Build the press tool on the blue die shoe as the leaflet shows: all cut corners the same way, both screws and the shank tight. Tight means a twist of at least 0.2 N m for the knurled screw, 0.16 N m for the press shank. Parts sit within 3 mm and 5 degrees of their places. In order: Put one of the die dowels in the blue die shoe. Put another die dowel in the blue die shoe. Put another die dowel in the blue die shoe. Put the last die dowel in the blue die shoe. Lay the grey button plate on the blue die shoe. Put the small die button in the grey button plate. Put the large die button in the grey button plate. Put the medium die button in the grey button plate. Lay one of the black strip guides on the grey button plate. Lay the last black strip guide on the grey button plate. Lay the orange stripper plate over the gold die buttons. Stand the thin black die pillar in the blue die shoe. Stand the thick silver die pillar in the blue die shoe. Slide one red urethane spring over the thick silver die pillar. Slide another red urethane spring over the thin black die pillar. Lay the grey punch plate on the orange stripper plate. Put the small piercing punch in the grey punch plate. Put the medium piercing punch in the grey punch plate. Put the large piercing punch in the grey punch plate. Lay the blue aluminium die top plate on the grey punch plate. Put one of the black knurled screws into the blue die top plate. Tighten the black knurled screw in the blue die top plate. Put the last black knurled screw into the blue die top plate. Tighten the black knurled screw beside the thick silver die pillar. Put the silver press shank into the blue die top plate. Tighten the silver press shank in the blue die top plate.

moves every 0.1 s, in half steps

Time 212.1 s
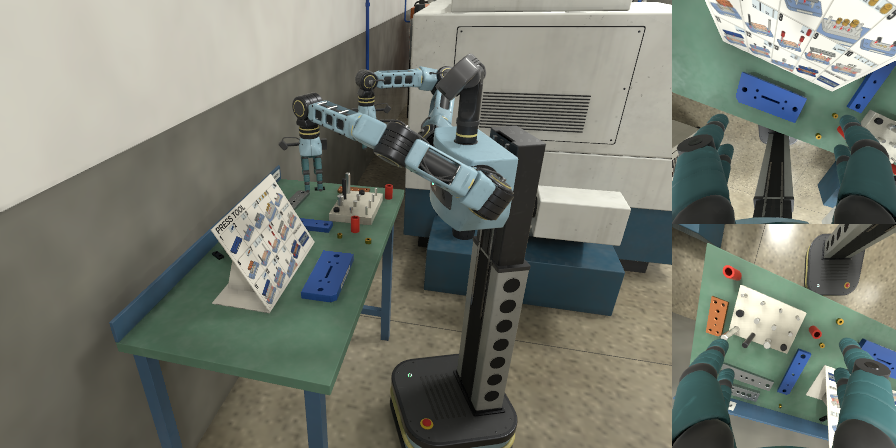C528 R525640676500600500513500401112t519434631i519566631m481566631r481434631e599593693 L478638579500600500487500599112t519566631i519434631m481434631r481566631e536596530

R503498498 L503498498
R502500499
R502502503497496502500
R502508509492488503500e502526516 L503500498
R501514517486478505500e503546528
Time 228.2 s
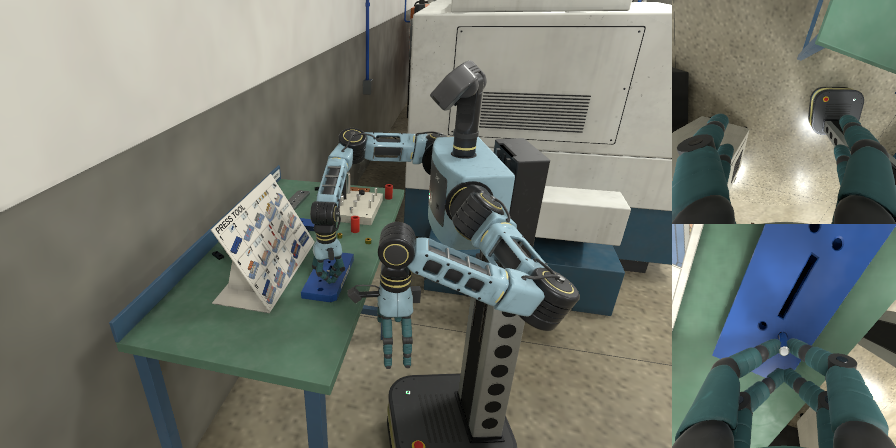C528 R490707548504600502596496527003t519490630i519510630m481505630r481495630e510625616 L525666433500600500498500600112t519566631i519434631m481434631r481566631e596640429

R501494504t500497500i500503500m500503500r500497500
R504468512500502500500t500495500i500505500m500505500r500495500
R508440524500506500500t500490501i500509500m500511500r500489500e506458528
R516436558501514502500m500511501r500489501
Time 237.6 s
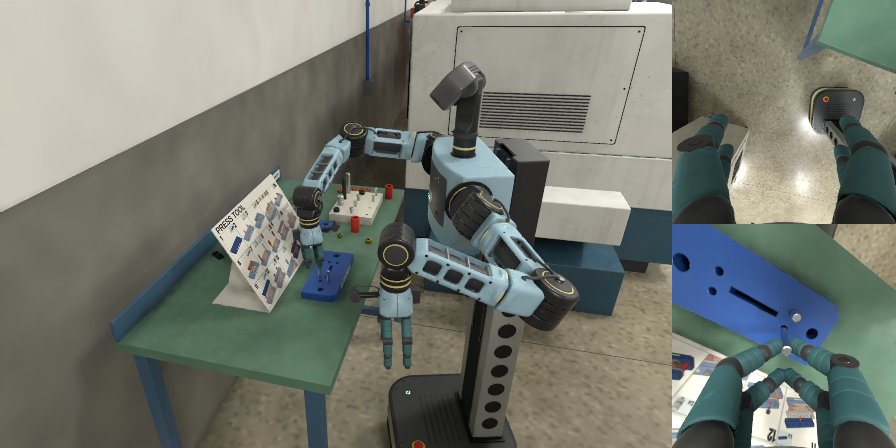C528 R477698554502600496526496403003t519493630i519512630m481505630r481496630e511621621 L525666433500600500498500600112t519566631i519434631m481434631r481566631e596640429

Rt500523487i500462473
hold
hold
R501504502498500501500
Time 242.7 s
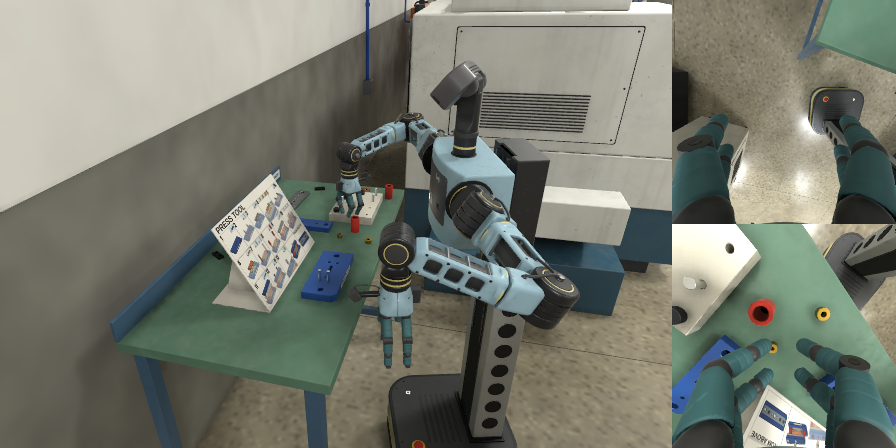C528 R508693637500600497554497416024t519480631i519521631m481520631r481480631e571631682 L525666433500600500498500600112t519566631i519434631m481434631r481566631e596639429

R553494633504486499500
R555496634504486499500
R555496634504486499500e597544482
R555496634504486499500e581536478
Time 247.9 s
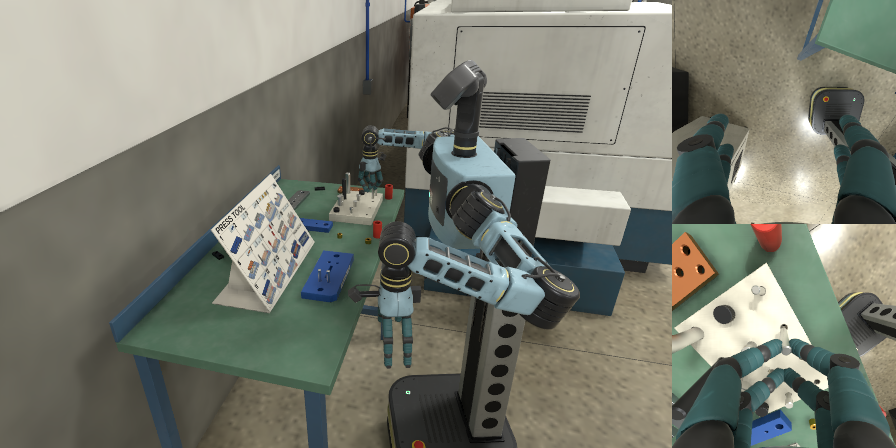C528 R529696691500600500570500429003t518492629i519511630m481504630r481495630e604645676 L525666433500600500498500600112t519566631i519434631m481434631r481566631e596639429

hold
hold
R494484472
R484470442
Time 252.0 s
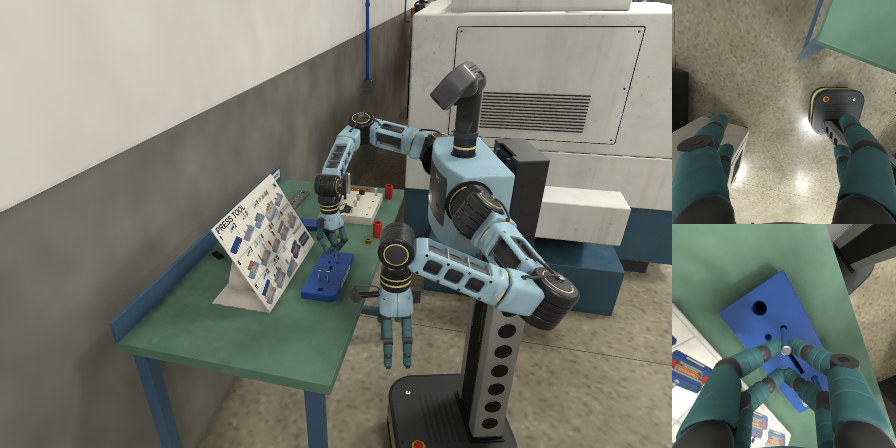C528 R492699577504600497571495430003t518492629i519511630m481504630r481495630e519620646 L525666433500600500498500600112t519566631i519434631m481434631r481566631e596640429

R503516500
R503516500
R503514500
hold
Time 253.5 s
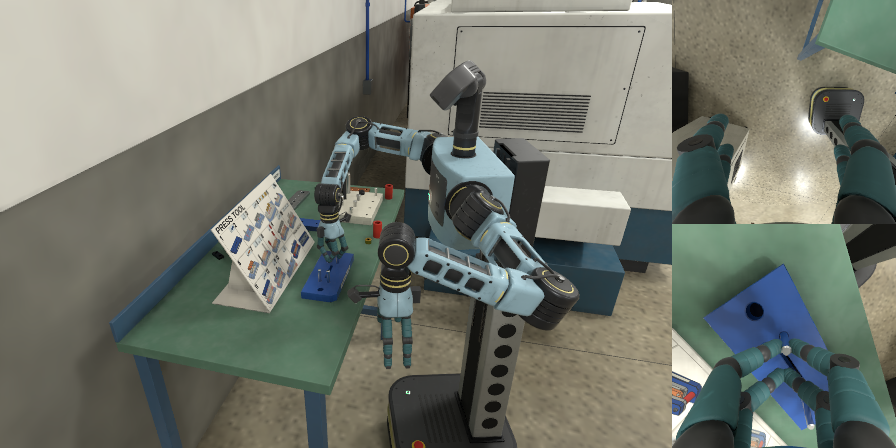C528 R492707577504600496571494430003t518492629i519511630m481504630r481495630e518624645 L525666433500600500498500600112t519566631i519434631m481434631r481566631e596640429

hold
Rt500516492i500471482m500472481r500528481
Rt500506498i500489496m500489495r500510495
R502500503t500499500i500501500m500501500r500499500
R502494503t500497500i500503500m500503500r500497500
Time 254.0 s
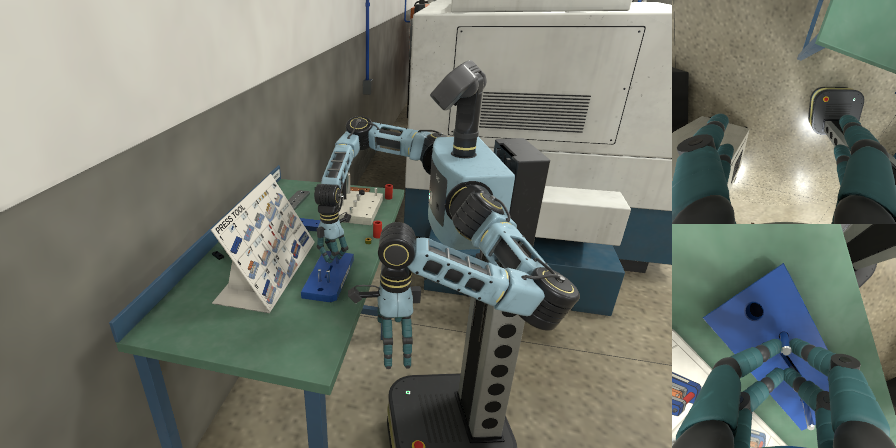C528 R492706577504600496571494430005t518491630i519512630m481505631r481494631e518624645 L525666433500600500498500600112t519566631i519434631m481434631r481566631e596640429

R504468512t500495500i500505500m500505500r500496500
R508440524t500489501i500510500m500513500r500488500
R520436560
R533454596501500502500t500495501i500505500
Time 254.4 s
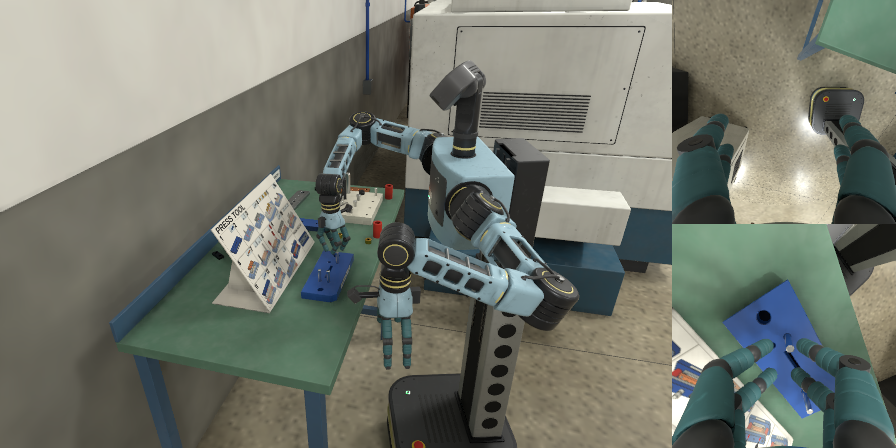C528 R493698582504600496571494430025t518480631i519522631m481517631r481483631e521620649 L525666433500600500498500600112t519566631i519434631m481434631r481566631e596640429

R541474622i500499500e579490601
R543486633m500502500r500498500e593498602
R545492634
R545494634503500500500
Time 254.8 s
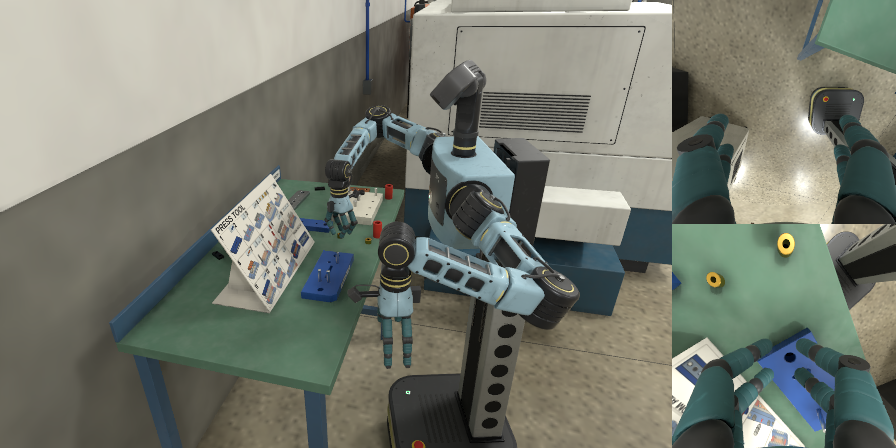C528 R500696604503600496571495430023t518481631i519520631m481520631r481480631e536620666 L525666433500600500498500600112t519566631i519434631m481434631r481566631e596639429

R545494634t500499500
R546494636
R546494636504502499500
R546494636
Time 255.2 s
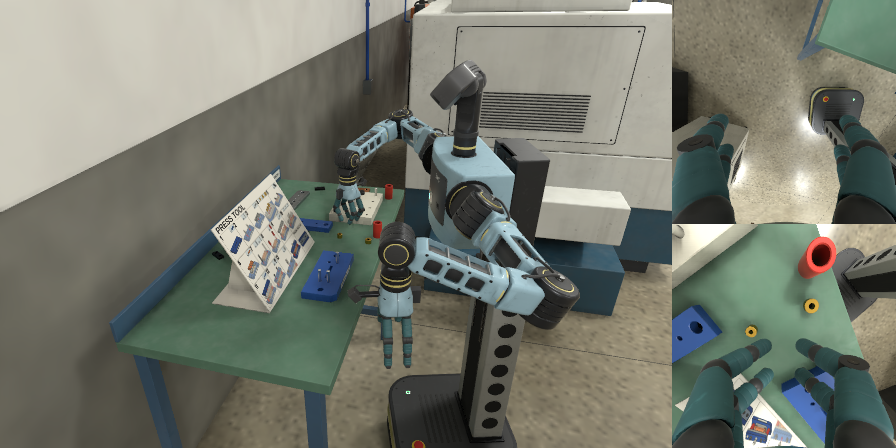C528 R507695626502600496571496429024t518480631i519520631m481520631r481480631e558626679 L525666433500600500498500600112t519566631i519434631m481434631r481566631e596639429

R546494636
R545494634
R545494634503500500500e623556499
R545494634e611552491
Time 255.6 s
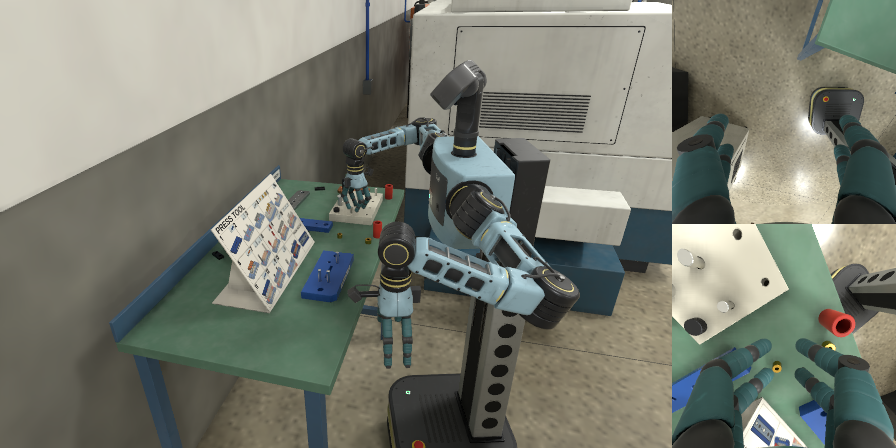C528 R515694648501600497570497429024t518480631i519520631m481520631r481480631e581635682 L525666433500600500498500600112t519566631i519434631m481434631r481566631e596639429

R546494636e598550483
R547494635504502499500e583538480
R547494635e570528479
R546494633e558520481
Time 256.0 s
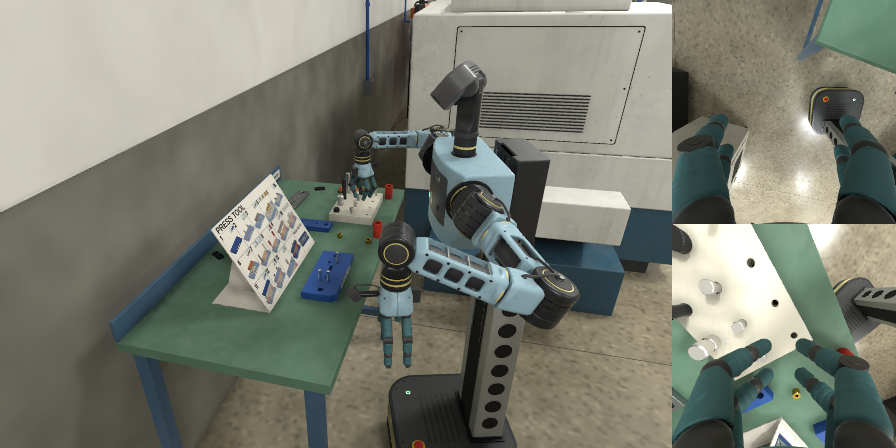C528 R521693668501600497570498429024t518480631i519520631m481520631r481480631e596643679 L525666434500600500498500600112t519566631i519434631m481434631r481566631e596639429

R545494634504500499500e545516483
R545494634e535512486
R546496636504500502500
R544504630
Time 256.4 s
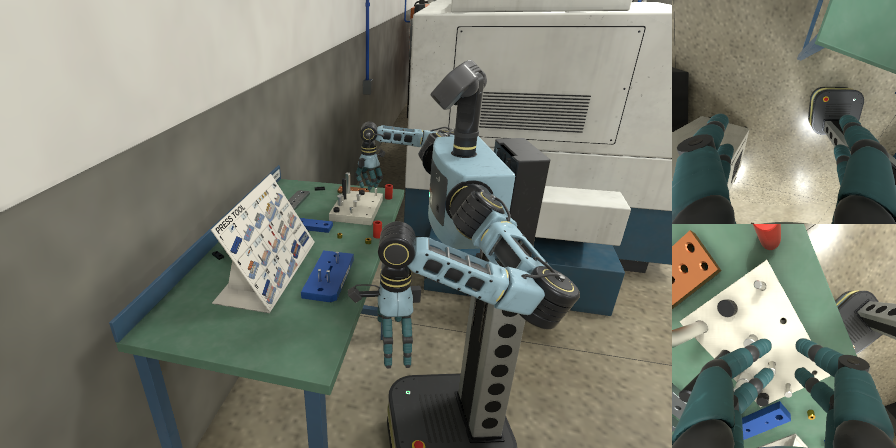C528 R529692693500600498570499428024t518480631i519520631m481520631r481480631e602645677 L525666434500600500498500600112t519566631i519434631m481434631r481566631e596639429

R538528609
R529552581e502504499
R516566548
R510566523
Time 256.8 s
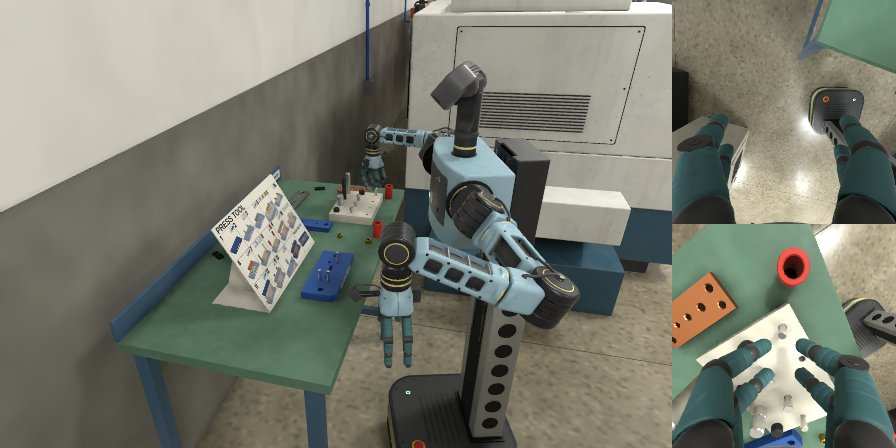C528 R533700705500600498570499428024t518480631i519520631m481520631r481480631e604645676 L526666434500600500498500600112t519566631i519434631m481434631r481566631e596640429

R503552508
R504536502
hold
R502508499
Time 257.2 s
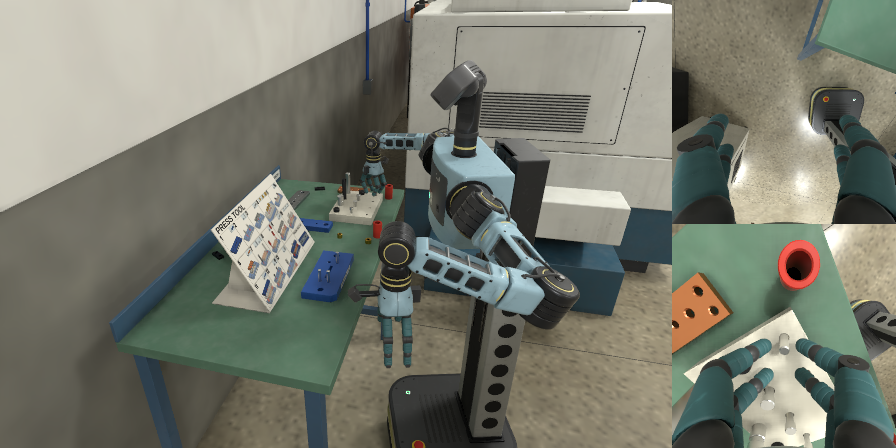C528 R534706706500600499570500428024t518480631i519520631m481520631r481480631e604645676 L525666434500600500498500600112t519566631i519434631m481434631r481566631e596640429

hold
R500500500
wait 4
R500500497
hold
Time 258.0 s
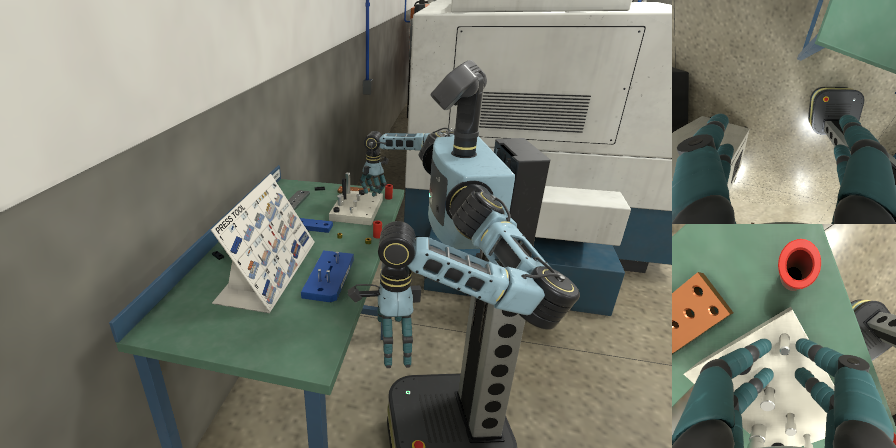C528 R534706706500600500570500428024t518480631i519520631m481520631r481480631e604645676 L525666434500600500498500600112t519566631i519434631m481434631r481566631e596640429

hold
R502498499
hold
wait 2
Rt500505500i500496501m500495500r500505500
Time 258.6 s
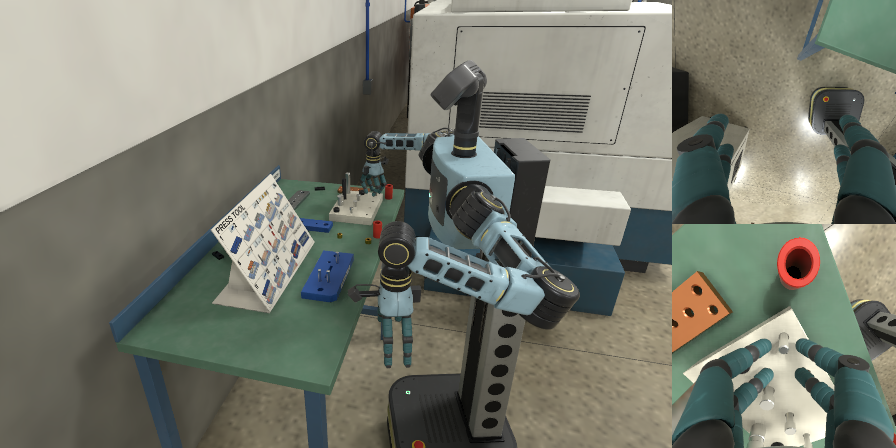C528 R534706706500600500570500428024t518480631i519520631m481520631r481480631e604645676 L525666434500600500498500600112t519566631i519434631m481434631r481566631e596640429

hold
Rt500505500i500496500m500495500r500505500
Rt500505500i500495500m500495500r500505500
Rt500505500i500494500m500495500r500505500
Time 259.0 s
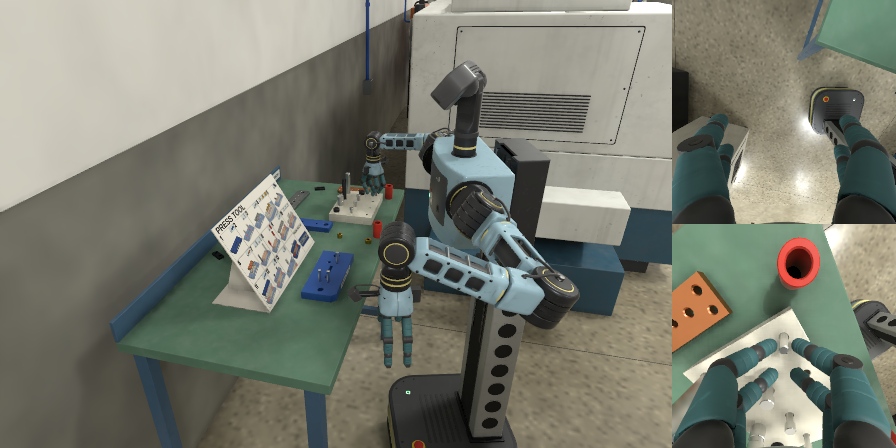C528 R534706706500600500570500428012t518486631i519515631m481514631r481486631e604645676 L525666434500600500498500600112t519566631i519434631m481434631r481566631e596640429

Rt500505500m500495500r500505500
Rt500505500i500495500m500495500r500505500
Rt500500499i500499500m500495500r500505500
Rt500499500m500495500r500505500
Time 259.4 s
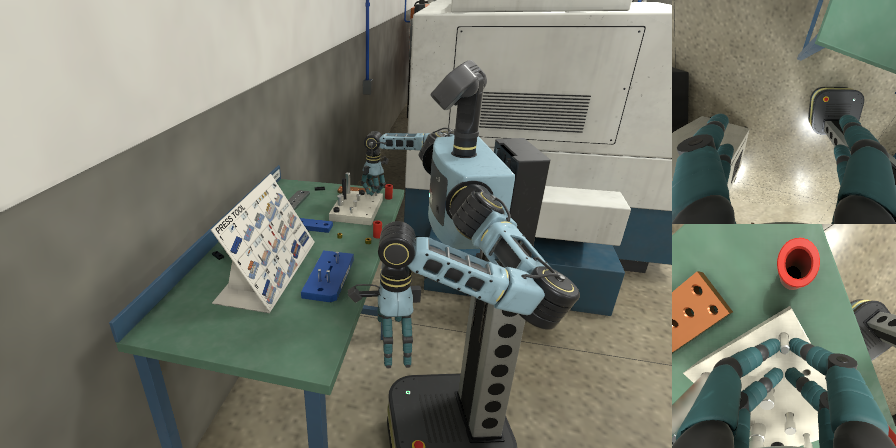C528 R534706706500600500570500428008t518489631i519512632m481508631r481492631e604645676 L525666434500600500498500600112t519566631i519434631m481434631r481566631e596640429

Rt500502499i500496498m500498499r500501499
Rt500513495i500482492m500485492r500514492
Rt500523489i500469482m500472482r500527482
Rt500527483i500462472m500466473r500534473
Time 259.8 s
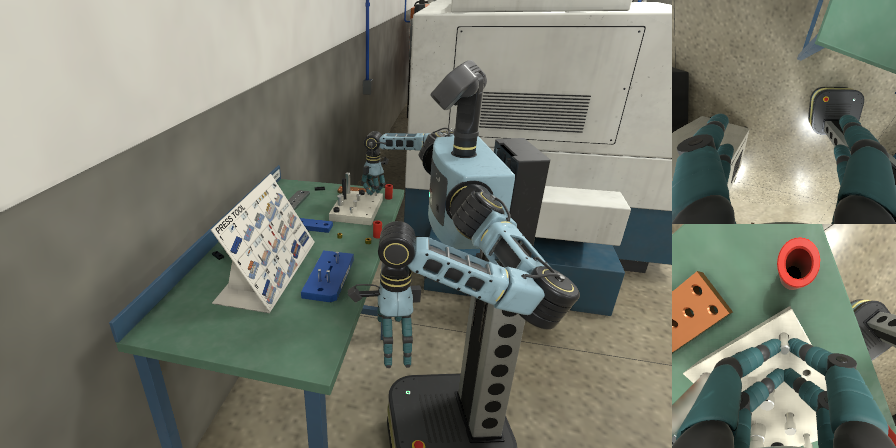C528 R534706706500600500570500428004t518491631i519511631m481505630r481494630e604645676 L525666434500600500498500600112t519566631i519434631m481434631r481566631e596640429

Rt500526484m500467474r500533474
R502492499t500525485i500462472r500533475
R502480499
R503460500e502502499
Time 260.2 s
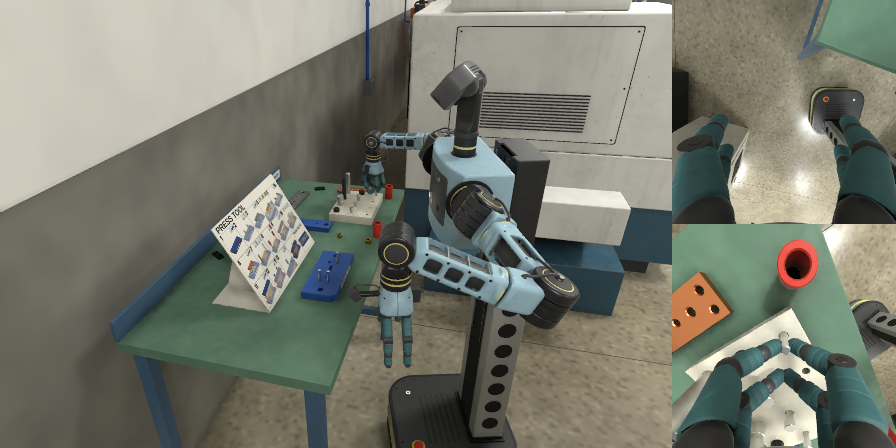C528 R534704706500600500570500428003t518492630i519511631m481504630r481495629e604645676 L525666434500600500498500600112t519566631i519434631m481434631r481566631e596640429

R503440500
R500440500
R500458500502500499500
hold
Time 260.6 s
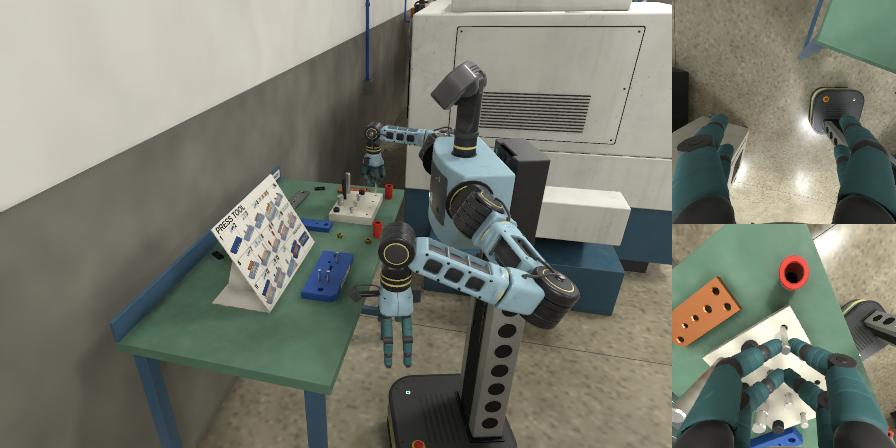C528 R534696706500600500570500428003t518492630i519511631m481504630r481495629e604645676 L526666434500600500498500600112t519566631i519434631m481434631r481566631e596639429

hold
hold
hold
R491486472500504500500
R478472441500508500500e496504501
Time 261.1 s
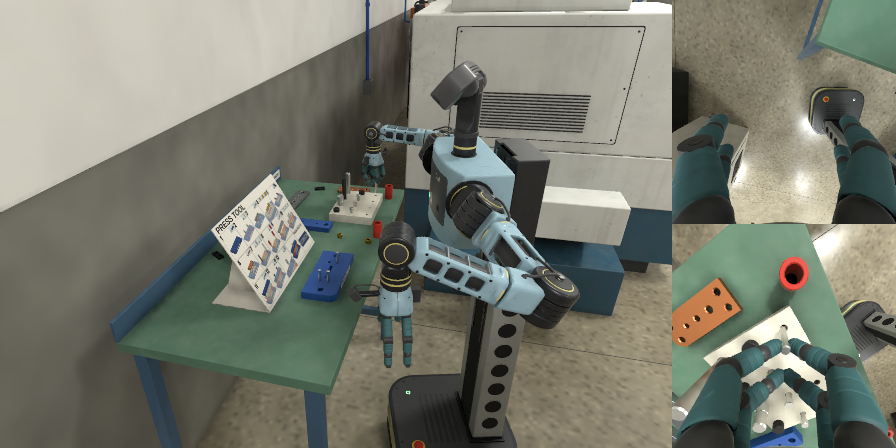C528 R534695706500600500570500428003t518492630i519511631m481504630r481495629e604644676 L525666434500600500498500600112t519566631i519434631m481434631r481566631e596639429

R464466404498512501500e490504503
R456472383497514500500e480500507
R451478369497514500500e471494512
R450480365497514500500e461492515
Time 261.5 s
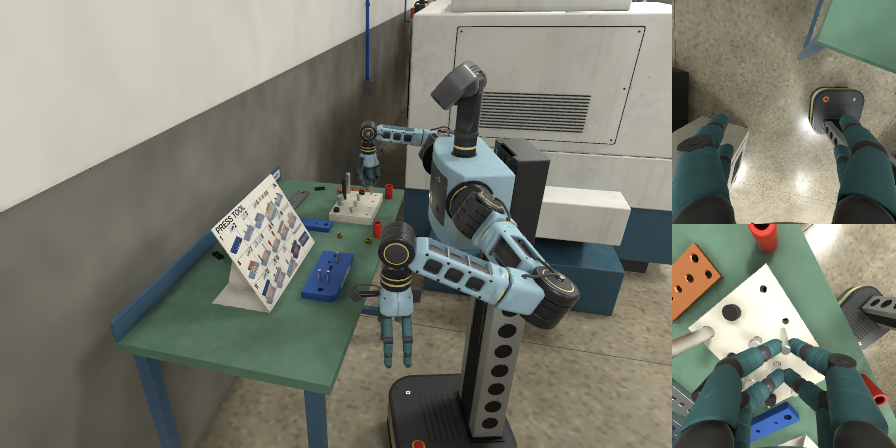C528 R526690688500600500564500423003t518492630i519511631m481504630r481495629e601644677 L526666434500600500498500600112t519566631i519434631m481434631r481566631e596639429

R448480363497516500500
R448480363497516500500
R448480363496516501500
R448482363494516499500
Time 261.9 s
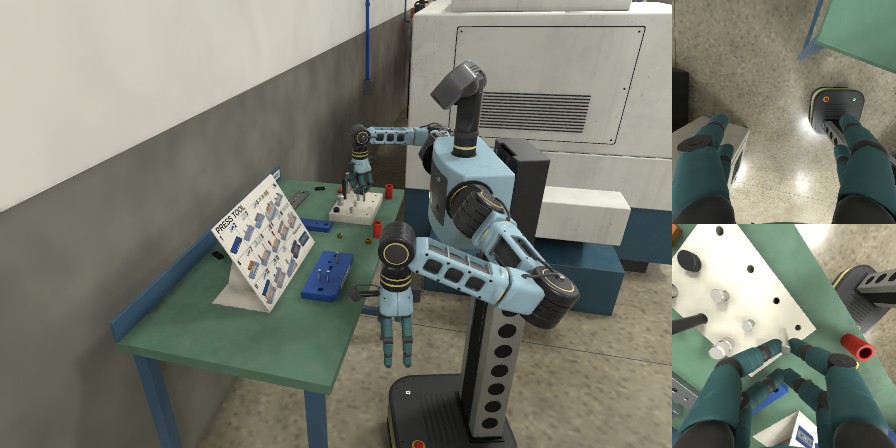C528 R518688668501600500558500418003t518492630i519511631m481504630r481495629e591640681 L525666434500600500498500600112t519566631i519434631m481434631r481566631e596639429

R450484362494516499500
R450488362496516501500
R450494362496514501500
R450500362496514501500
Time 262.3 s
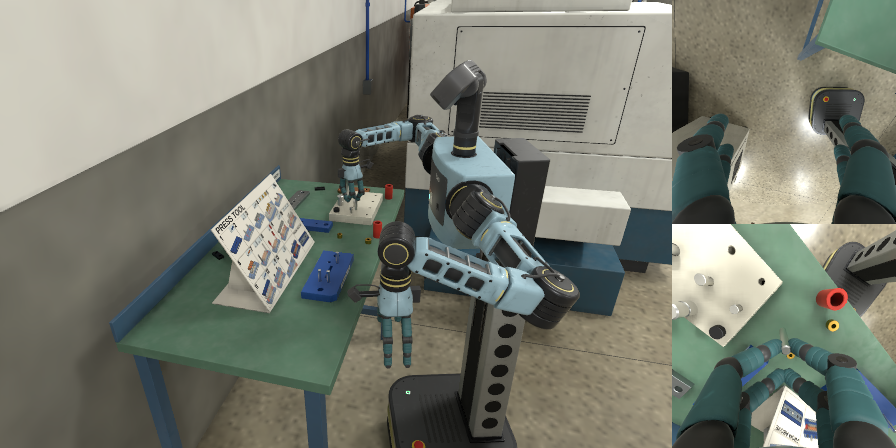C528 R508685643501600499549499413003t518492630i519511631m481504630r481495629e574632682 L525666434500600500498500600112t519566631i519434631m481434631r481566631e596639429

R450506362496516501500e369438469
R450512362497516500500
R448516363497516500500
R450518365496516501500
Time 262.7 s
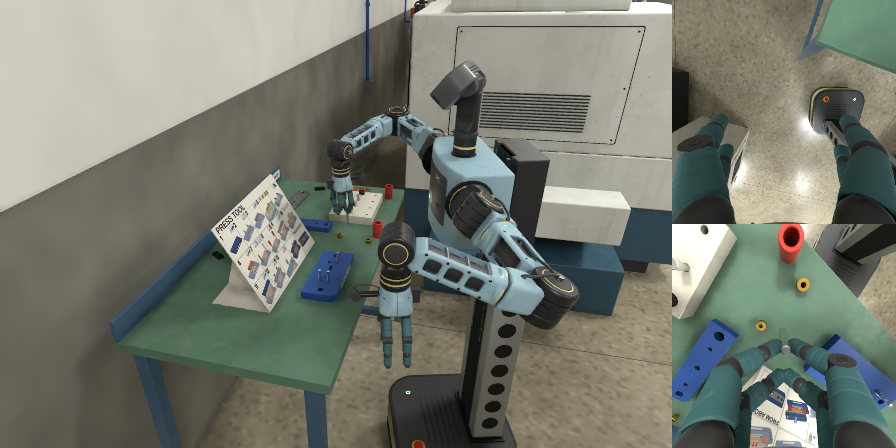C528 R499687620502600498541498409003t518492630i519511631m481504630r481495629e551621676 L525666433500600500498500600112t519566631i519434631m481434631r481566631e596639429

R448518363496516501500
R450518362496516501500
R450520362496516501500t500523486i500461471e394484397
R452524368496514501500e407494395
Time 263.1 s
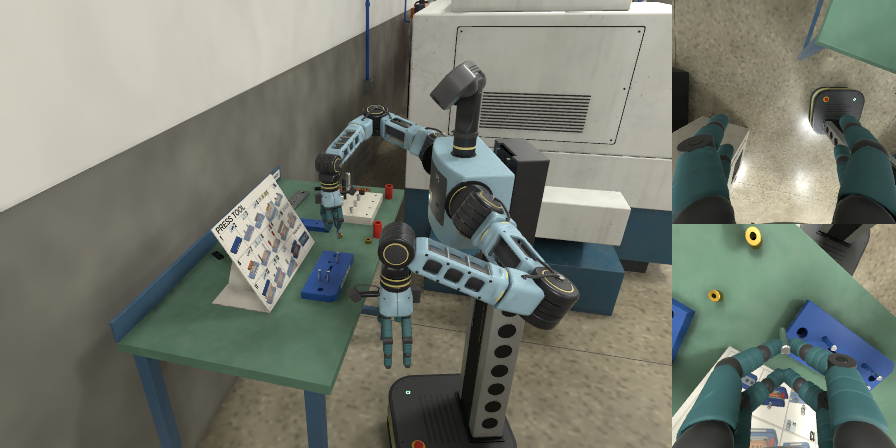C528 R491690597502600497532497405003t518492630i519511631m481504630r481495629e530617661 L525666433500600500498500600112t519566631i519434631m481434631r481566631e596640429

R461536389496512501500e428506409
R471546416496510501500e447518427
R484538452
R491522479
